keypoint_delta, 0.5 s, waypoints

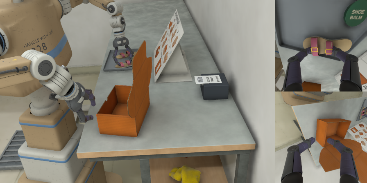R -208 551 860, 23 82 53, 15 -57 81, 34, tips 0 -25 146, 0 25 146. L -136 693 1568, 7 98 -18, 94 0 34, 45, tips 0 33 145, 0 -29 146. Base. Camera 726, -4 49 87, 100 8 0

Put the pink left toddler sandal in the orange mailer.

R500500500500502497502497504t500500500i500500500 L499430449486500501518500503t500491498i500514497 B500500500
